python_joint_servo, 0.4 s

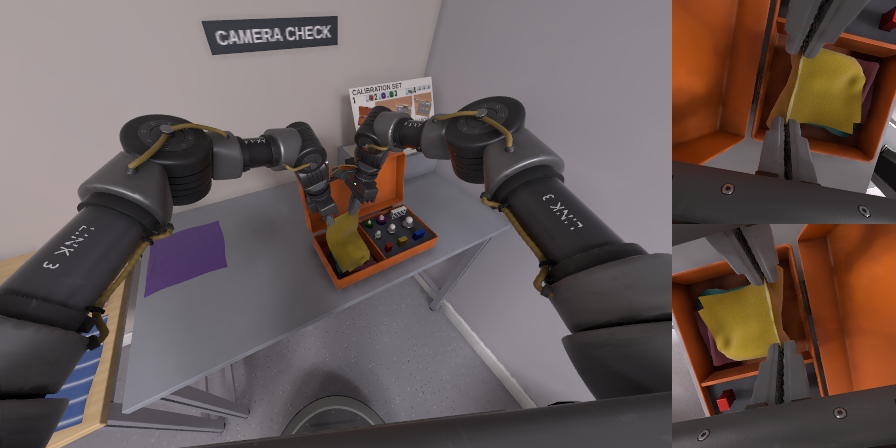R joints 99 5 -123 53 -58 37 35, 663 -104 165, -5 24 -97, 94 35 4, 3. L joints 98 -4 -113 62 -58 16 91, 633 -30 156, 12 -21 -97, -94 -35 -4, 3. Torso joints 813. Base. Head -5 46. Camera 131 -6 660, 69 -6 -72, -9 -100 0
right.servo_j([1.736, 0.090, -2.141, 0.921, -1.020, 0.646, 0.610])
right.gripper.move(0.003)
left.servo_j([1.703, -0.067, -1.969, 1.074, -1.013, 0.272, 1.590])
left.gripper.move(0.003)
torso.move(0.813)
base.move(0.000, 0.000, 0.000)
head.move(-0.087, 0.804)

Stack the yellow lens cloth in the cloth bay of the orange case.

right.servo_j([1.750, 0.240, -2.064, 1.223, -0.979, 0.467, 0.723])
right.gripper.move(0.002)
left.servo_j([1.696, -0.040, -1.922, 1.253, -1.027, 0.147, 1.696])
left.gripper.move(0.000)
torso.move(0.812)
